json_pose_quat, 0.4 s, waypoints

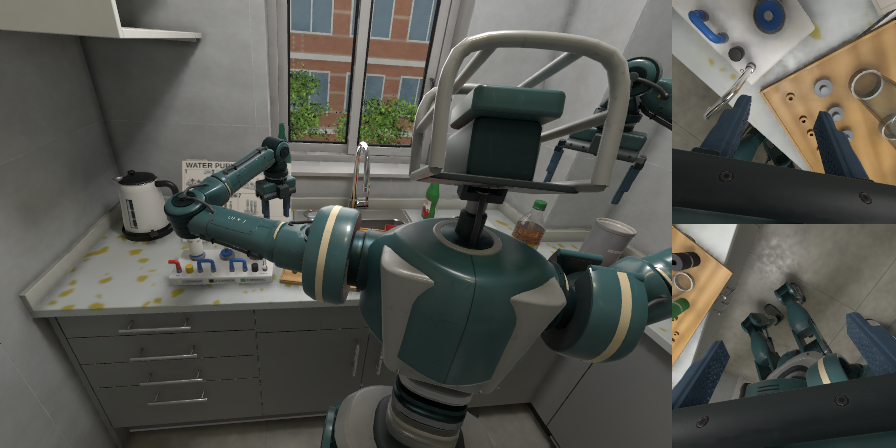R 281 -249 460, 0 0 -100, -48 -88 0, 110. L 366 464 211, 0 1 -100, 83 -55 0, 60. Base. Camera -428 116 686, 85 17 -50, 24 -97 7
{"right": {"position": [0.281, -0.249, 0.460], "rotation": [0.002, -0.969, 0.247, -0.002], "gripper": 0.110}, "left": {"position": [0.366, 0.464, 0.211], "rotation": [0.004, -0.881, -0.474, -0.003], "gripper": 0.060}, "base": [0.000, 0.000, 0.000]}

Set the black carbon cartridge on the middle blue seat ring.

{"right": {"position": [0.281, -0.249, 0.459]}, "left": {"position": [0.401, 0.315, 0.216], "rotation": [0.002, -0.881, -0.473, -0.002]}}
